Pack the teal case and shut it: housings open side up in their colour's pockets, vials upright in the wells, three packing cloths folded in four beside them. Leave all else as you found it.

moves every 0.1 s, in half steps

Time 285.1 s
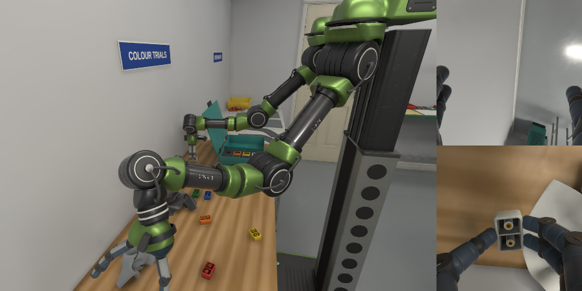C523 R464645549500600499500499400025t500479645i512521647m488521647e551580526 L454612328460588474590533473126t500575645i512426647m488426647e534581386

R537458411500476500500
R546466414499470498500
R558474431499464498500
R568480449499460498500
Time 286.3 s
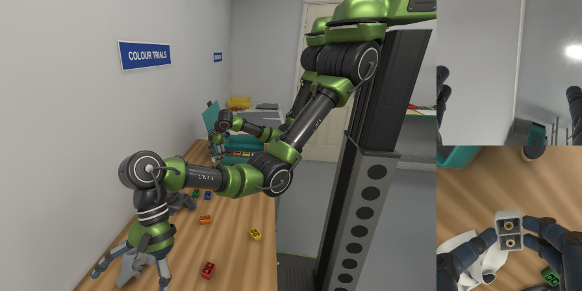C523 R499633522500600500563500423025t500479645i512521647m488521647e592602520 L454612328460588474590533473126t500575645i512426647m488426647e534581386

R610494490499460498500
R613496491500460500500
R613496493498462501500
R613498493500462500500
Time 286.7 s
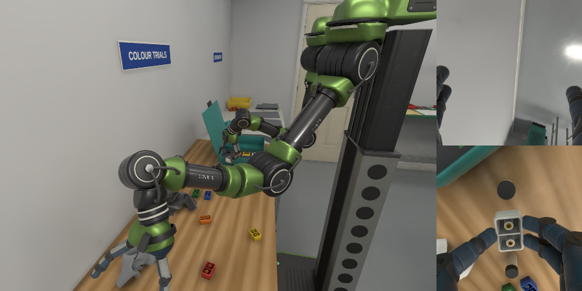C523 R518632520500600500580500440025t500479645i512521647m488521647e612605523 L454612328460588474590533473126t500575645i512426647m488426647e534581386

R613496493499462498500
R609496493499462498500
R593496496499466498500
R572498496498474501500
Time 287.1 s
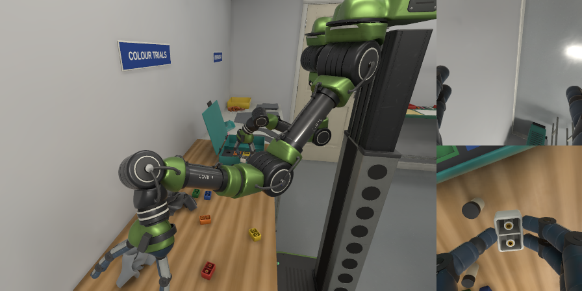C523 R536632519501600500591500459025t500479645i512521647m488521647e632603527 L454612328460588474590533473126t500575645i512426647m488426647e534581386

R544500499
R523500499500494500500t500511497i500489496m500489496
hold
hold
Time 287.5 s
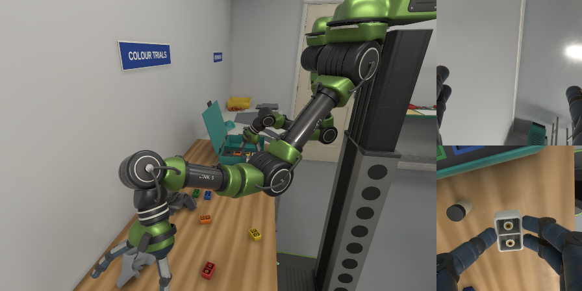C523 R541632518500600500594500465025t500479645i512521646m488521646e639602528 L454612328460588474590533473126t500575645i512426647m488426647e534581386

hold
hold
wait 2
R501500502
hold
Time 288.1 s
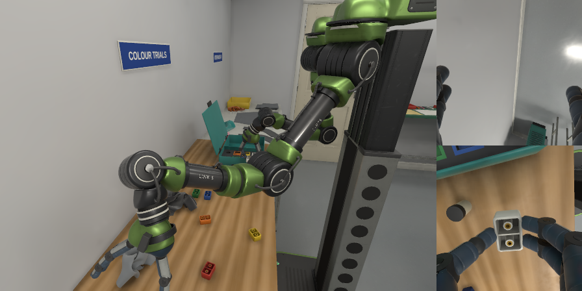C523 R541632518501600500594500465025t500478645i512520646m488520646e638602528 L454612328460588474590533473126t500575645i512426647m488426647e534581386

hold
hold
hold
B500496500
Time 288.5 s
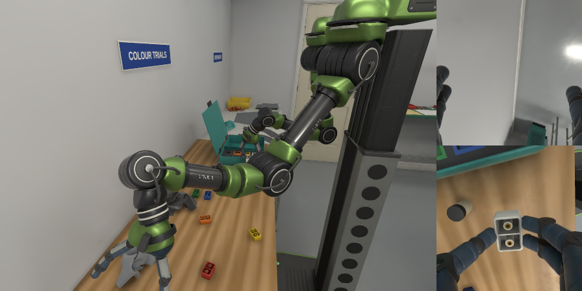C523 R541632519501600500594500465025t500478645i512520646m488520646e638602528 L454612328460588474590533473126t500575645i512426647m488426647e534581386

B502486500
B504470500
R503502510 B505456500
B506446500
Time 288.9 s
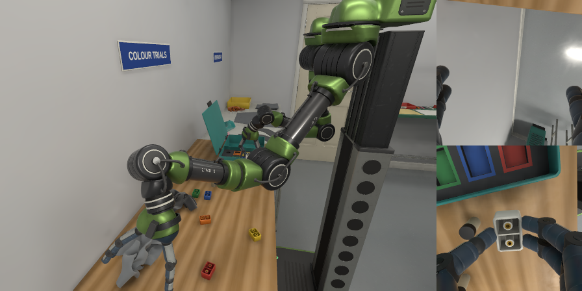C523 R542632528501600501594500465025t500478645i512520646m488520646e640602539 L455612337460588475590533473126t500575645i512426647m488426647e535581397

B507441499
R503500503498500501500 B507441499
B506447500
B505458500
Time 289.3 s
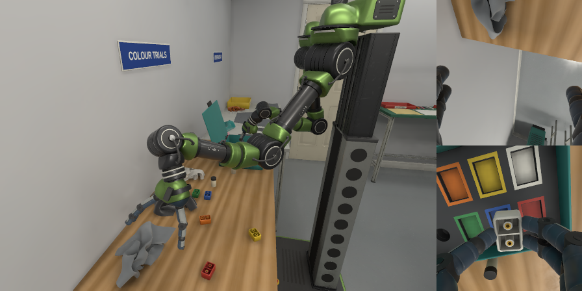C523 R546632557500600499594499465025t500478645i512520646m488520646e643602563 L458611367460588474590533472126t500575645i512426647m488426647e538581421

B503472500
B502487500
hold
hold
